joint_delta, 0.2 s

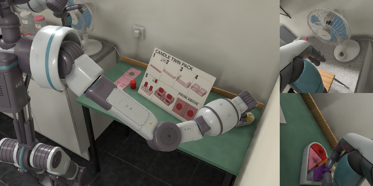R joints -4 51 45 66 69 -53 -60, 376 -990 853, 4 -33 -94, 100 2 3, 2, tips 24 41 133, 27 71 135, 9 56 78. L joints 109 29 -87 133 68 -115 125, 503 10 1186, 0 0 -100, -88 -48 0, 119, tips 21 14 152, 30 -130 154, 6 -130 154. Torso joints 539. Base. Camera -720 -657 1911, 73 16 -66, 21 -98 -1

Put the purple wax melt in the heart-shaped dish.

R506495493494498511492499t501505498i501495498m500500500 L500500500500500500500500i500500500m500500500 B500500500
